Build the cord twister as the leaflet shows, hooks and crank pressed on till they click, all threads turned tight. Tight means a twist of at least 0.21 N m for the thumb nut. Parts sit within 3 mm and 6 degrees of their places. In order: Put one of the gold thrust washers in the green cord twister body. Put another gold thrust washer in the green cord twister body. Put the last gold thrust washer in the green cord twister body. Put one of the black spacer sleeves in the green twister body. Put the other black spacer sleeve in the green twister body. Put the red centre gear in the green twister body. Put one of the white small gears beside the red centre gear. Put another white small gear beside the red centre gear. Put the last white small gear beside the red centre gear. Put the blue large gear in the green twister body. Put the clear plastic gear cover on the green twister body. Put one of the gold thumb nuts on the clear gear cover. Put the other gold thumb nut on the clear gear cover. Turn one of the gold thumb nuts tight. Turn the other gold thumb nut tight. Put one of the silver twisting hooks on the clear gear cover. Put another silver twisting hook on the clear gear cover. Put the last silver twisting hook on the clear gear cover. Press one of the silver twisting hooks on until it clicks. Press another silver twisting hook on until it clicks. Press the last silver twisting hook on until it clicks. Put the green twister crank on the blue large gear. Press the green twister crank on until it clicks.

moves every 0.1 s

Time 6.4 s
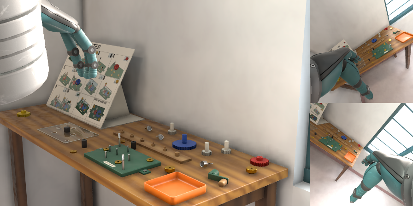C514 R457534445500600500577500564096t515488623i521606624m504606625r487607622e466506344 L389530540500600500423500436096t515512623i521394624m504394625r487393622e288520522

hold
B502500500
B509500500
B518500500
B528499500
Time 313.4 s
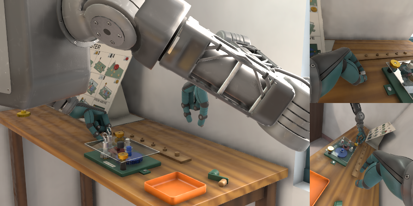C514 R526582540500600499441501581016t515525625i515569626m506543574r490540566e558549436 L459614603541578453426498433006t516469624i516442626m506455563r490457556e352532576

hold
hold
Lt501496499i501504499
Lt500499500i500501500
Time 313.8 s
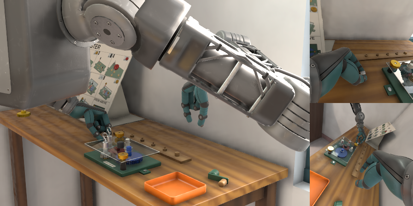C514 R526582540500600499441501581016t515525625i515569626m506543574r490540566e558549436 L459614603541578453426498433006t516469624i516442626m506455563r490457556e352532576

Lt500502500i500498500
Lt500504500i500496500
Lt500507500i499490499m500500502r500501502
Lt499506500m500502504r500501505
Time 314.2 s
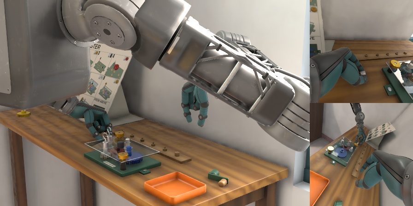C514 R526582540500600499441501581016t515525625i515569626m506543574r490540566e558549436 L459614603541578453426498433013t516473624i516437626m506455563r490457556e352532576

Lt499502500i499495500m500501508r500503506
Lm500500505r500502506
L498495501m500500503r500501505
L494486504m500500502
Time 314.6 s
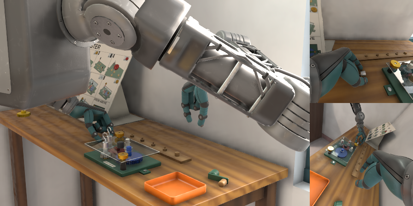C514 R526582540500600499441501581016t515525625i515569626m506543574r490540566e558549436 L459613603541578453426498433017t515476624i515431626m507456570r490460564e351531576

L491482506497501498500
L490490505493504493500m500500502r500500501
L492499502490505490500m500500502
L494503500491504491500m500500502
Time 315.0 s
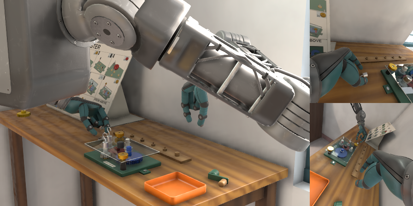C514 R526582540500600499441501581016t515525625i515569626m506543574r490540566e558549436 L455609604545571445423499436017t515475624i515431626m507457572r490460566e348534573

L496502501494502494500m500500502
hold
hold
hold
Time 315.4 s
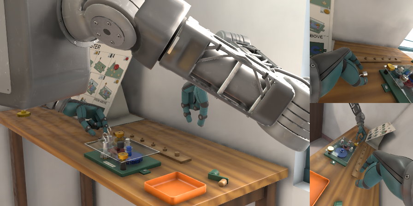C514 R526582540500600499441501581016t515525625i515569626m506543574r490540566e558549436 L454609604547565441422500437017t515475624i515431626m507457574r490460566e349537572

L507504496500501500500
L512509494e508512498
L512513494
L506513496
